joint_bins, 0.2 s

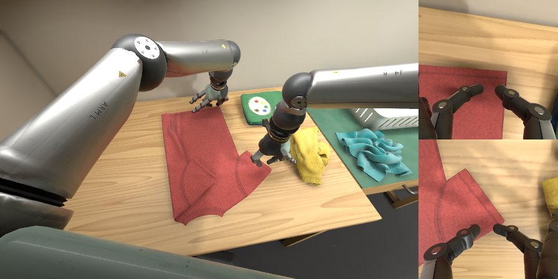R joints 106 27 -119 109 -65 7 -123, 486 -127 49, 0 0 -100, 39 -92 0, 18, tips 0 -21 143, 23 97 134, 0 15 144, -23 97 134. L joints 97 -2 -129 45 -61 13 -103, 754 100 51, 31 14 -94, 39 -92 -1, 16, tips 0 19 143, 23 -99 132, 0 -14 144, -23 -97 134. Torso joints 661. Base. Head 10 52. Camera 130 12 601, 60 11 -79, 17 -99 0

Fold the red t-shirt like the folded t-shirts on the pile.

121 126 125 125 132 122 126 59 128 129 128 128 128 128 128 129 128 128 128 128 116 123 131 108 128 125 117 59 128 128 128 128 128 128 128 128 128 128 128 128 127 128 128 128 128 128
